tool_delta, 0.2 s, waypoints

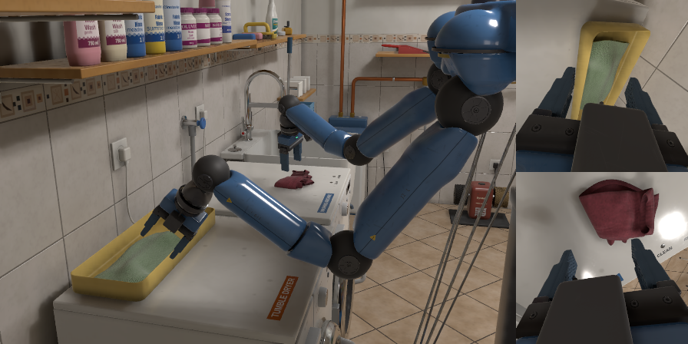R 113 510 1828, 5 97 24, 56 -23 79, 77. L -222 472 1063, -55 78 30, -77 -61 16, 70. Base. Camera 1471, 0 29 96, 100 2 0

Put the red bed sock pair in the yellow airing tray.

R500519505495499508500 L500500500 B500500500
